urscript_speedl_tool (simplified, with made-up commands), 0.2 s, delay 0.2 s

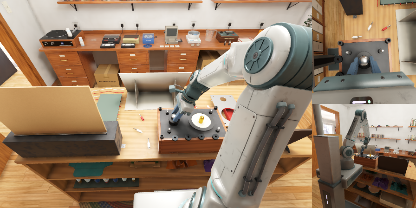R 93 553 482, -38 93 -1, -6 -1 100, 33. Base. Head -3 45. Camera 738, 0 70 71, 100 0 0

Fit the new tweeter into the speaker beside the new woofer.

speedl(in_tool([-0.009, -0.001, 0.020, 0.00, 0.00, 0.00]), a=5)
rq_move(201)
set_base([0.000, 0.000, 0.00])
set_head([0.00, 0.00])
